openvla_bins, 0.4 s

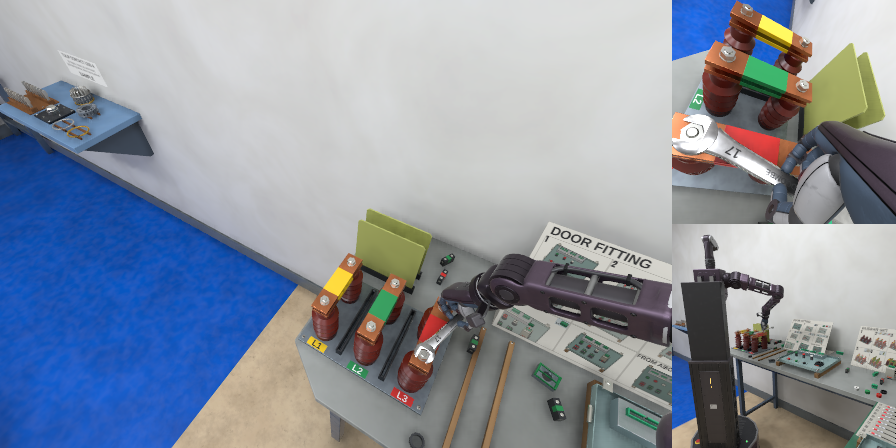R 245 202 671, 14 85 52, -50 -39 77, 5, tips 14 26 91, 15 50 90, 5 38 53, -9 36 48, -17 33 45. Base. Head -9 49. Camera 822, 0 -66 -75

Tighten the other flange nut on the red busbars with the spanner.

125 125 130 128 118 115 0 128 128 128 128 128 128 128 128 128 128 128 128 128 128 128 128 128 128 128 128
